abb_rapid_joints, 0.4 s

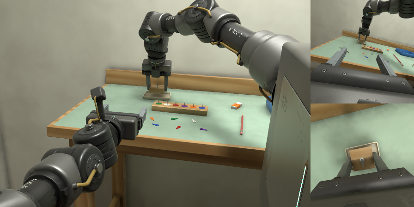R joints -60 127 18 43 -61 27 -14, 492 -808 864, 5 -34 -94, -99 -12 0, 59. L joints 75 -8 -97 85 8 -8 -104, 458 -341 931, 10 -99 0, -99 -10 0, 90. Torso joints 572. Camera 204 319 1193, 24 -92 -32, -96 -26 3
T_ROB_R: MoveAbsJ [-59.6,127.4,17.8,43.4,-60.9,26.7,-14.5], vmax, fine, tool0;
T_ROB_R: g_MoveTo 58.8;
T_ROB_L: MoveAbsJ [75.2,-8.2,-96.5,84.6,7.9,-8.5,-104.3], vmax, fine, tool0;
T_ROB_L: g_MoveTo 90.1;
Set_torso [571.9];

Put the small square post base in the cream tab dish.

T_ROB_R: MoveAbsJ [-61.0,126.5,18.6,44.6,-59.4,25.4,-13.2], vmax, fine, tool0;
T_ROB_R: g_MoveTo 47.1;
